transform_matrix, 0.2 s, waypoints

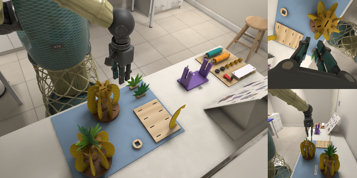R 550 222 219, 1 1 -100, -94 -35 -1, 25. Camera 1047 52 760, -59 27 -76, 36 93 5
matrix: 0.346 -0.938 0.008 0.550 -0.938 -0.346 0.005 0.222 -0.002 -0.009 -1.000 0.219; gripper: 0.025

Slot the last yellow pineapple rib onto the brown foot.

matrix: 0.598 -0.801 0.007 0.567 -0.801 -0.598 0.001 0.238 0.003 -0.006 -1.000 0.227
